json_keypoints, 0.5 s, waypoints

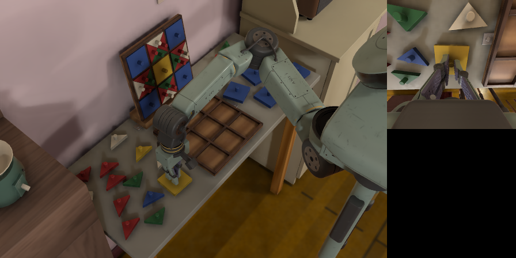R 573 229 37, 0 0 -100, -4 -100 0, 10. Base. Camera 56 736 1133, 41 -48 -77, -77 -64 -1
{"arm": {"points": [572.7, 228.3, 156.8, 573.8, 243.7, 36.8, 572.6, 213.5, 36.7]}, "base": [0.0, 0.0, 0.000]}

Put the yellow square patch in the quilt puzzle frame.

{"arm": {"points": [574.8, 219.5, 183.3, 575.7, 229.7, 63.3, 574.9, 209.7, 63.3]}, "base": [-0.1, -0.1, 0.000]}
